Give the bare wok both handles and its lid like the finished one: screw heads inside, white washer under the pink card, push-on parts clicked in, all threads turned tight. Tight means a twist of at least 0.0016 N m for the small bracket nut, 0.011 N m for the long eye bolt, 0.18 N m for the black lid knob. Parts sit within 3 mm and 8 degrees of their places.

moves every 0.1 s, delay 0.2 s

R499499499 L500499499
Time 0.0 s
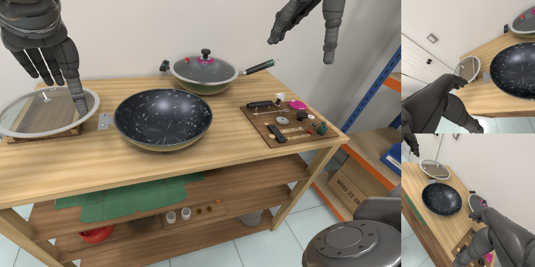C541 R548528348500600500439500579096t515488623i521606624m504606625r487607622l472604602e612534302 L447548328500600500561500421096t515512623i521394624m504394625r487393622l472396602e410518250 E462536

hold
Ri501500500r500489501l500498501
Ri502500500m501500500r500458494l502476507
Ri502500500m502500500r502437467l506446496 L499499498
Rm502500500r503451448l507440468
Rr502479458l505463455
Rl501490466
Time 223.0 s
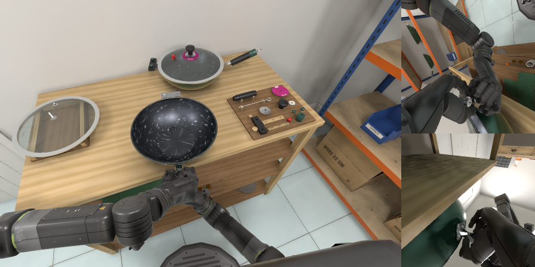C552 R484634322491416554401500484014t518527607i517568608m506543574r490540566l479539560e554630248 L486633315487547587405468503018t515472624i524442625m507437625r490457556l478458551e393598265 E490552

R501500500
Rr499500500
hold
Lt501478493
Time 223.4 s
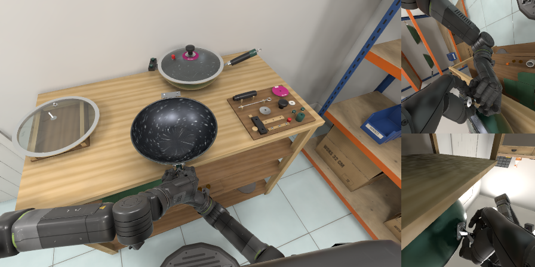C552 R484634322491416554401500484014t518527607i517568608m506543574r490540566l479539560e553630248 L486633315487547587405468503018t515472624i524442625m507437625r490457556l478458551e393598265 E490552

L500499501
hold
L500500502
hold
hold
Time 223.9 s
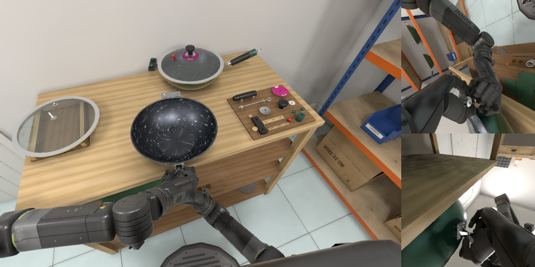C552 R484634322491416554401500484014t518526607i517568608m506543574r490540566l479539560e553630248 L486633315487547587405468503018t515472624i524441625m507437625r490457556l478458551e393598265 E490552

Rt500503500i500497500 Lt502473491i498507498m498519491
Rt500505500i501494500 Lt502475491i498506498m498518491
Lt502473491i498507498m498519491
Ri501494500 Lt502471489i498509497m498520490
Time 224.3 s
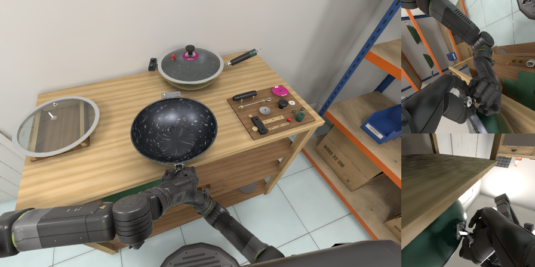C552 R484634322491416554401500484013t518527607i517567608m506543574r490540566l479539560e553630248 L486633315487547587405468503018t516472624i524441625m507437625r490457556l478458551e393598265 E490552

Ri500494500 Lt502469488
Rt500502500i500494500 Lt502470488
Rt500503499i501494499
Rt500504499i501494499 Lt500474490i498508497m502519490
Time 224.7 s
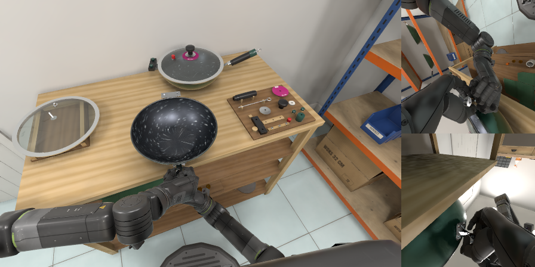C552 R484634322491416554401500484005t518532607i518559608m506543574r490540566l479539560e553630248 L486633315487547587405468503017t516471624i524441625m504437625r490457556l478458551e393598265 E490552

Rt500504500 Lt498480493i499505498m502516492
Rt500500499i500499499
Rt500502498i500497497m500500498r500500498l500500498 L501499500
Rm500500497r500500497
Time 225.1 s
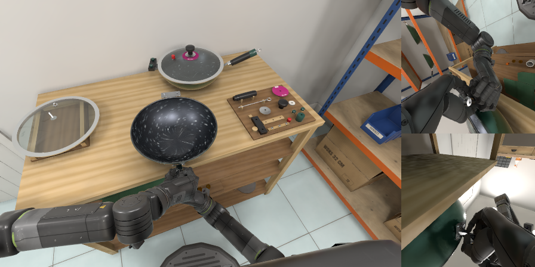C552 R484634322491416554401500484000t518535607i519554609m506543574r490540566l479539560e553630248 L486633315487547587405468503017t517471624i524441625m505437625r490457556l478458551e393598265 E490552

Rt500503498i501496498m500500497l501500497
Rt500503499m500500497r500500497
Rm500500497r500500497l501500498
Rm500500497l500500498
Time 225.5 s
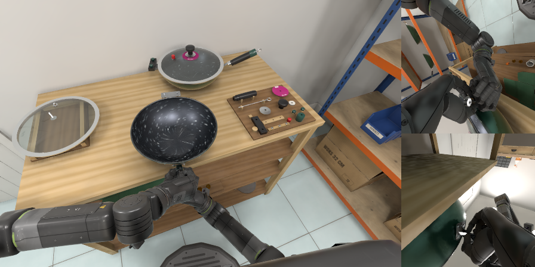C552 R484634322491416554401500484000t518535606i519554607m506543571r490540564l479539558e553630248 L486633315487547587405468503017t517471624i524441625m505437625r490457556l478458551e393598265 E490552

Rm500500497r500500497l500500498
Lt497479493
Rm500500497r500501498l500501498
hold
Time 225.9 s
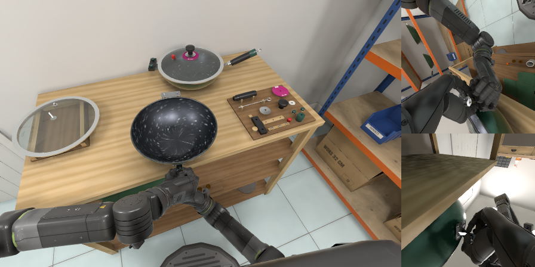C552 R484634322491416554401500484000t518535606i519553608m506543567r490540560l479540555e554630248 L486633315487547587405468503017t516471624i524441625m505437625r490457556l478458551e393598265 E490552

R500499500 L500499500
Rt500504499i501495498m500501499r500501499l500501499 L500498500
hold
R500499500
